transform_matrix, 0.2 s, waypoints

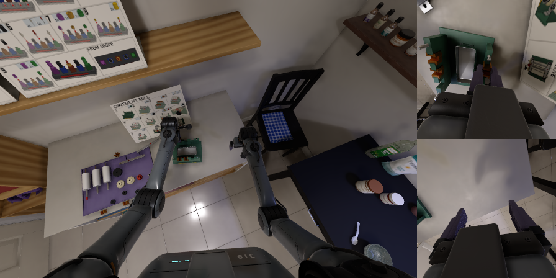R 468 -208 117, 0 0 -100, 0 -100 0, 94. L 550 170 110, 0 0 -100, 100 0 0, 18. Base. Camera 216 -3 940, 36 -2 -93, -6 -100 0
right matrix: 1.000 0.000 0.000 0.468 0.000 -1.000 0.000 -0.208 0.000 0.000 -1.000 0.117; gripper: 0.094
left matrix: -0.005 1.000 0.000 0.550 1.000 0.005 0.004 0.170 0.004 0.000 -1.000 0.110; gripper: 0.018
base: 0.000 0.000 0.000

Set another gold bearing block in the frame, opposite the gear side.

right matrix: 1.000 0.000 0.000 0.469 0.000 -1.000 0.000 -0.208 0.000 0.000 -1.000 0.117
left matrix: -0.005 1.000 0.000 0.550 1.000 0.005 0.006 0.171 0.006 0.000 -1.000 0.105; gripper: 0.000
